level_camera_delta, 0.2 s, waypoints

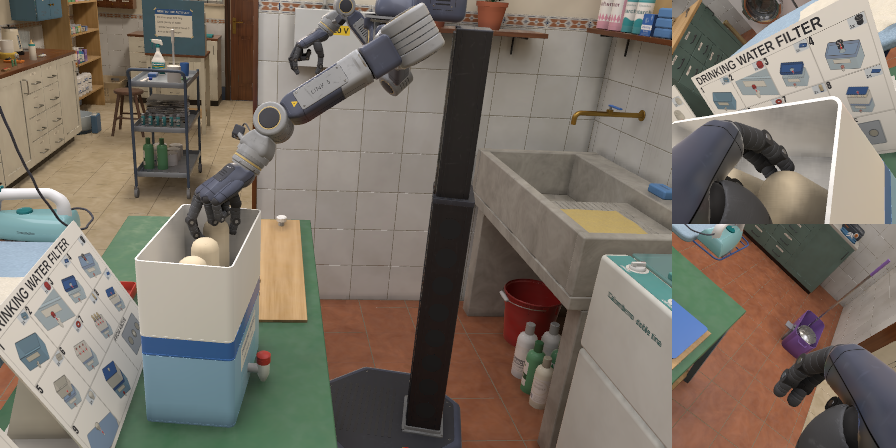R -79 265 2027, 0 100 0, -98 0 -18, 53, tips 15 13 124, 24 81 126, 7 81 125, -10 40 66, -21 39 59. L -206 455 1077, 0 100 0, 84 0 54, 51, tips 15 -14 124, 24 -79 125, 6 -79 126, -10 -42 56, -22 -42 51. Base. Camera 740, 2 37 93, 100 -6 0

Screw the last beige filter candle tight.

R500500500500501500499t500500500i501500500m500500500r500500500l500500500 L500500501499437500505t500502500i500498500m500498500r500502506l501503506 B500499500
